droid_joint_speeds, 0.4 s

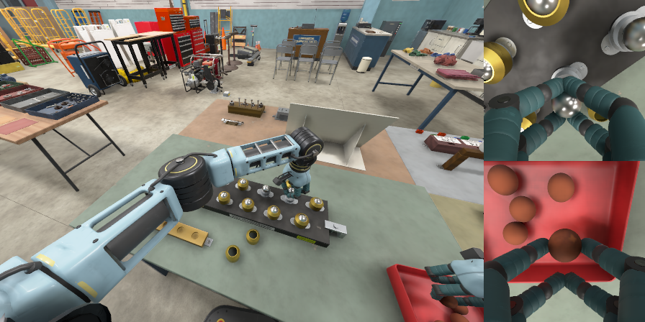R joints 112 121 -116 128 -103 91 104, 270 -464 925, 0 1 -100, 8 100 1, 25, tips 19 -20 130, 19 21 131, -19 6 126, -19 -6 126. L joints 79 -12 -81 52 -106 88 100, 500 -123 941, 4 -6 -100, 80 60 0, 0, tips 20 5 128, 19 -6 129, -19 -6 129, -19 10 130. Torso joints 714. Base. Camera 134 7 1419, 72 10 -69, 14 -99 0

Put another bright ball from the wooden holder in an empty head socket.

[-0.05, -0.04, -0.28, -0.11, -0.15, -0.30, 0.00, 0.91, 0.000, 0.000, 0.000, 0.000, 0.000, 0.000, 0.000, 0.000, 0.000, 0.000, 0.000, 0.000, -0.06, -0.03, -0.04, -0.05, -0.04, -0.08, -0.02, 1.00, 0.000, 0.000, 0.000, 0.000, 0.000, 0.000, 0.000, 0.000, 0.000, 0.000, 0.000, 0.000, 0.001, 0.000, 0.000, 0.000]
